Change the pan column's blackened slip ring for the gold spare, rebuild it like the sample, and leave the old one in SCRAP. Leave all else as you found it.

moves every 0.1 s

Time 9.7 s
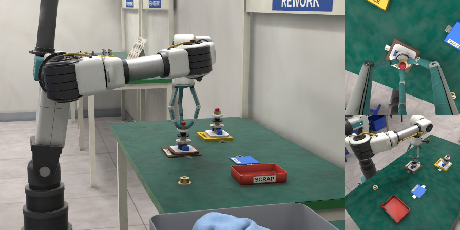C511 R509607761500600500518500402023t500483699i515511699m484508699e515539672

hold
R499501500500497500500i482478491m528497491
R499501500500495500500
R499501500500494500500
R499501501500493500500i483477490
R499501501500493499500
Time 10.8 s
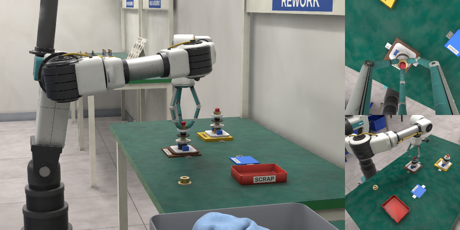C511 R509607761500600500530500405023t500482699i516509699m485509699e515539673

hold
hold
Ri478484491m522492492
R501501501i473491491m513487494
Ri470495491m510484495
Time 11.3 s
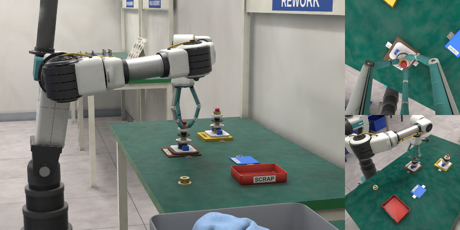C511 R508607761500600500531500405024t500484698i523501699m494515697e515539673

Ri469496490m509483494
Rm511483493
Ri471491489m516484492
R500500500500499500500t500515495i475490491
R500500500500494500500t500514496i477492492m517487493
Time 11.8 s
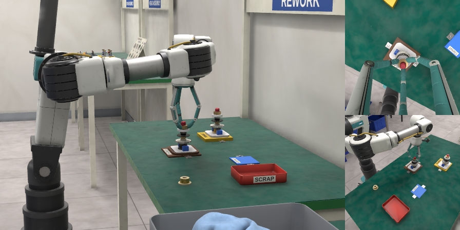C511 R509608761500600500532500405023t500483699i518507699m486511699e515539673

R500500500500488500500t501513496i478493493m515487494
R500500500500479500500t501512496i479494493m514488494
R500500500500471499500m514488494
R499500500500460499500t501511497i481493494m514489494
R499500500500452500500t501511497i483492494m516491494
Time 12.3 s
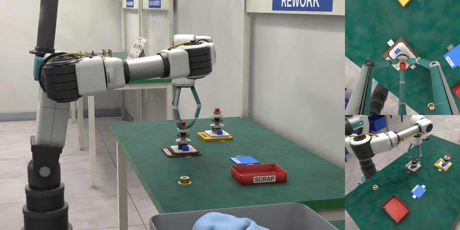C511 R509608762500600500556500417024t500483699i515511698m482508699e515539673

R499500500500444500500t501511497i485490494m518493494
R499500500500438500500m518494494
R499500500500433500500
R499500500500428500500i486490495
R499499500500426500500
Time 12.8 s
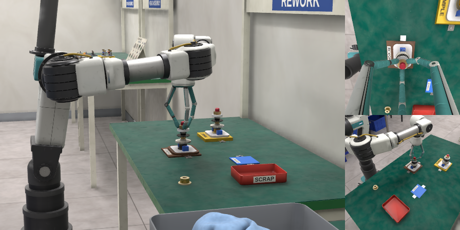C511 R509607761500600500599500483024t500482699i515510698m483509699e515540673

R499499501500424500500
R499498501500424500500
R499498501500424500500
R499498501500424500500t500509498i487493496m514495496
R499498501500427500500t500507498i489494496m512496496
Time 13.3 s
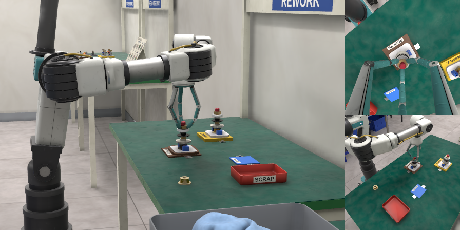C511 R509607761500600500568500573024t500482699i516510699m483509699e515541673

R499498501500445500500
hold
R499498501
hold
hold
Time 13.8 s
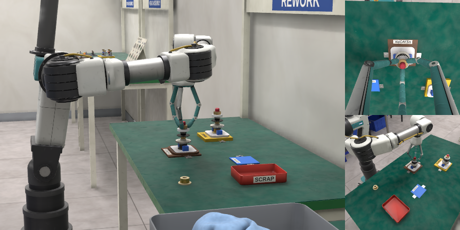C511 R509607761500600500527500596024t500482699i516510699m483509699e515541673

hold
Rt500505499i492495498m509497498
Rt500502499i497498499m503499499
Rt500499500i501500500m499500500
Rt500499500i501501500m499501500
Rt500498500i501501500m499501500
Rt500498500i502501500m498502500
Rt500494500i505503500m495503500
Rt500492500i507504500m494504500
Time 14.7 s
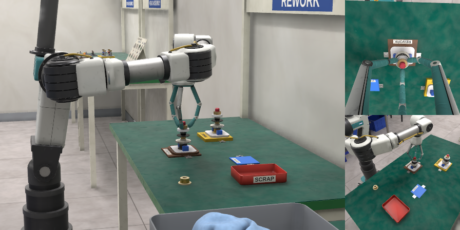C511 R509607761500600500526500596036t500476699i521512699m478512699e515541673

Rt500493500m495503500
Rm497502500
Ri502501500
hold
R499498501500504499500
R499498501500524499500
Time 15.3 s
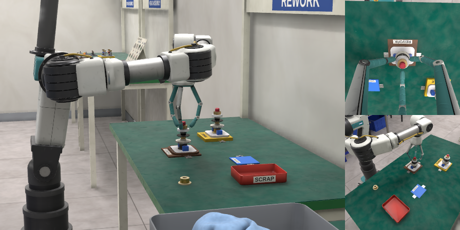C511 R509607761500600500528500596047t500470699i526515699m474515699e515541673

R499498501500548500500
R499499500500569500500
R499499500500579500500
R499499500500583500500
R498499501500584500500
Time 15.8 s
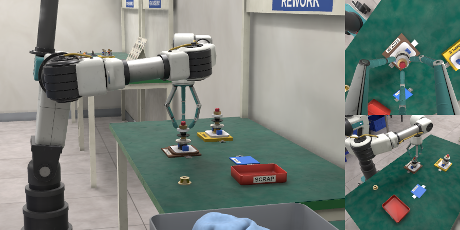C511 R509607761500600500588500548047t500470699i526515699m474515699e515541673

R498500501500585500500
R499500501500585500500e500496498
R499499501500585499500
R499499500500585499500
R499499500500585500500
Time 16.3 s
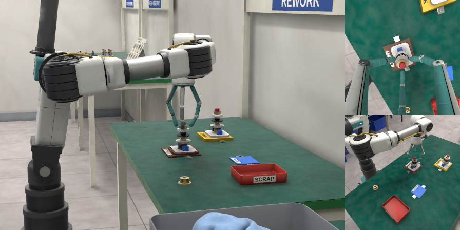C511 R509607761500600500582500443047t500470699i526515699m474515699e515539673

R499499500500585500500
R499499501500585500500
R499499501500585500500
R498499501500585500500
R499499501500585500500
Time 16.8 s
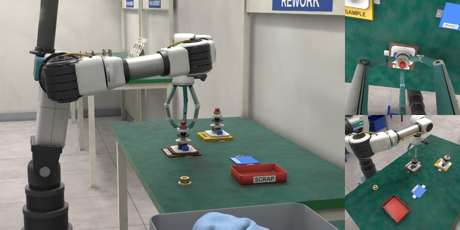C511 R509607762500600500474500404047t500470699i526515699m474515699e515537672

R499499500500585500500
R499499500500585500500
R499499501500585500500
R499499501500585500500
R499499501499585500500
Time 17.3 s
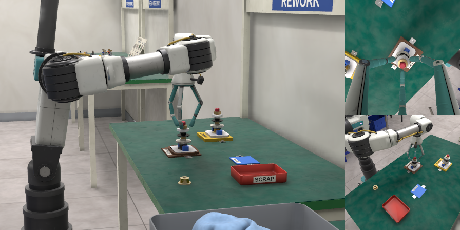C511 R509607762500600501402500481047t500470699i526515699m474515699e514536672

R499499501499585500500
R499500500499585500500
R498499501500585500500
R499499501500585500500e498491500
R499499501500580500500
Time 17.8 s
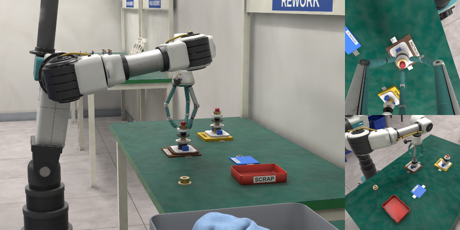C511 R509607762500600500440500580047t500470699i526515699m474515699e514533672

R499499501500560500500
R498500500500536500500
R499500500
hold
hold
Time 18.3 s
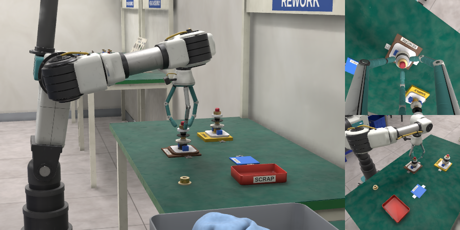C511 R509607761500600500477500597047t500470699i526515699m474515699e513531672

hold
Rt500503500i498499500m502499500
R498498500t500505500i496497500m504498500
Rt500505500m504498500
Rt500505500i496498500m504498500
Rt500505500i496498500m504498500
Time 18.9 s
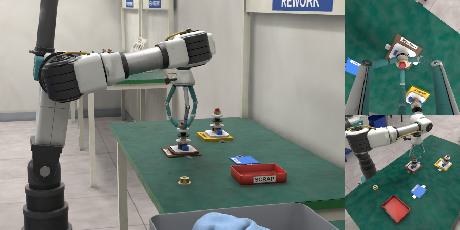C511 R509607761500600500478500597035t500477699i521512699m479512699e513531672

Rt500505500i496498500m504498500
Rt500505500i496498500m504498500
Rt500505500i496498500m504498500
Rt500499500i496498500m504498500
Rt500502499i499499499m501499499
Rt500507498i494496498m506496498
R499500501500496500500t500511497i490494496m510494496
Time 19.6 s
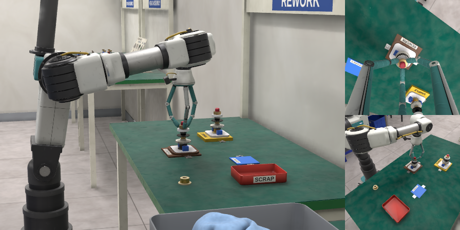C511 R509607761500600500477500597025t500481699i517510699m483510699e513531672

R499499501500475500500
R499499501500451500500
R499499501500431499500t500509497m510495497
R499499501500421499500
R498499501500417499500
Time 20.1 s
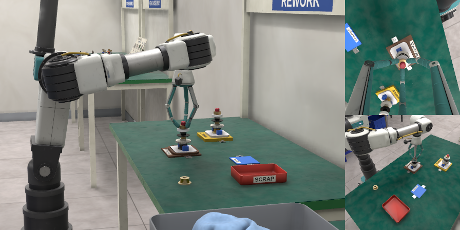C511 R509607761500600500420500560024t500482699i516510699m483510699e514532672

R498499501500416500500
R498499501499416500500
R499499501499416500500
R498499501500415500500
R498499501500415500500
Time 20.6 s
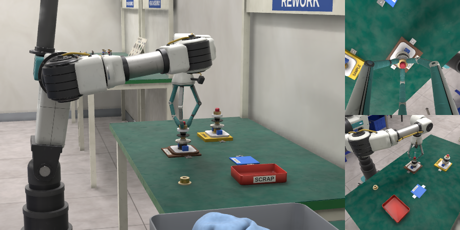C511 R509606761500600500410500456024t500482699i516510699m483510699e514535673

R498499500500415500500
R498499500500415499500
R498499500500415500500t500508498i492493497
R499499500500415500500
R499499500500415500500
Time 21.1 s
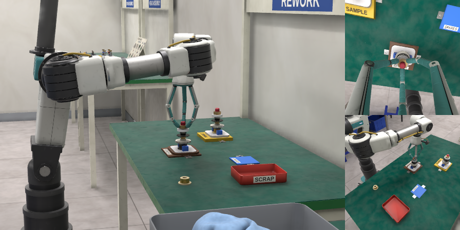C511 R509606761500600500500500400024t500482699i516510699m483509699e514537673

R499499501500416500500
R499499501500416500500
R499499501500416500500
R499499501500415500500
R499499500500415500500
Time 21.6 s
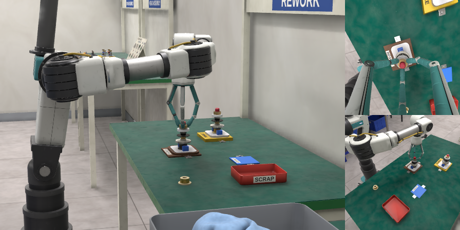C511 R509606761500600500589500455024t500482699i516510699m483509699e515539673

R499499500500415500500
R499499500500415500500
R499499501500415500500
R499499501500415500500
R499499501500415500500
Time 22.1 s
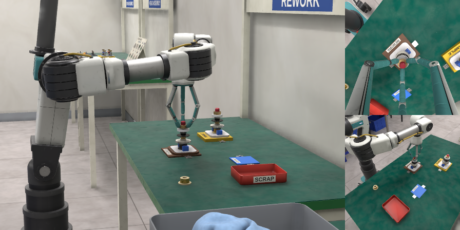C511 R509606761500600500580500560024t500482699i516510699m483509699e515540673

R499499501500419500500
R499499501500440500500
R499499501500464500500
hold
hold
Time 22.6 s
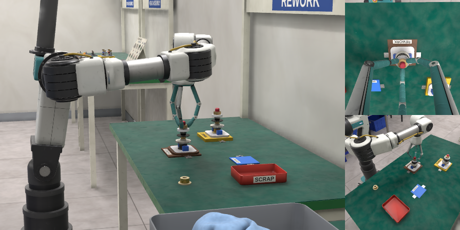C511 R509606761500600500529500596024t500482699i516509699m483509699e515541673

hold
hold
Rt500506498i494495498m508497498
R499499501500504499500t500502499i498498499m503499499
R499498501500525499500t500499500i501500500m499500500
R499499501500549499500t500499500i501501500m499501500
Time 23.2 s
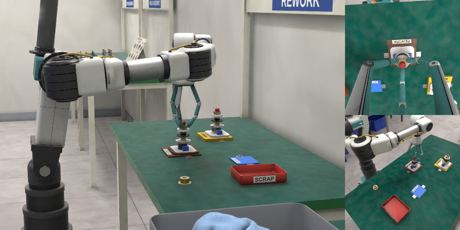C511 R509606761500600500533500594026t500480699i517509699m483510699e515541673

R499499501500569500500t500499500i501502500m498501500
R499499501500579500500t500498500i502502500m498501500
R499499500500583500500t500497500i502502500m497501500
R498499500500584500500t500498500i501501500m498501500
R498499500500585500500t500498500i501500500
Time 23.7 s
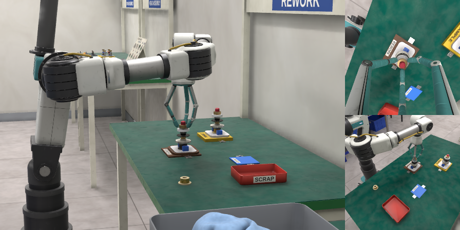C511 R509606761500600500597500526034t500477699i520512699m480511699e515540673

R498499501500585500500i501500500
R499499501500585500500e500495499
R499499501500585500500
R499499500500585499500
R499499500500585499500
